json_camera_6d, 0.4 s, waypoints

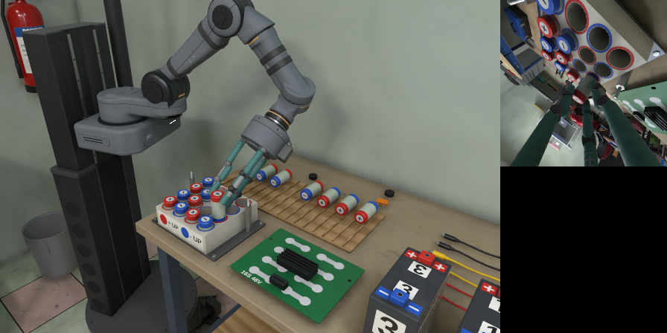R -62 69 859, -58 81 -10, 53 46 71, 37. Base. Camera 563, 0 -89 -46
{"arm": {"position": [-0.062, 0.069, 0.859], "rotation": [-0.623, -0.362, 0.694, 0.527, 0.462, 0.714], "gripper": 0.037}, "base": [0.000, 0.000, 0.000]}

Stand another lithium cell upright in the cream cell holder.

{"arm": {"position": [-0.062, 0.083, 0.866], "rotation": [-0.623, -0.361, 0.693, 0.622, 0.308, 0.720], "gripper": 0.028}, "base": [0.000, 0.000, 0.000]}
